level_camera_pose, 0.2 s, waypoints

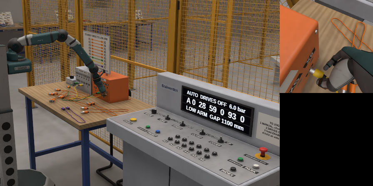R -290 898 3014, -2 79 62, 46 55 -69, 15, tips 15 26 124, 15 68 126, 7 44 65. Base. Camera 1824, 0 28 96, 100 -2 0
R427725999498579562546555431015t500500500i500500500m500500500 B500500500

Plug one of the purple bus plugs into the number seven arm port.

R425719998498579561548554431017t500498500i500501500m500499507
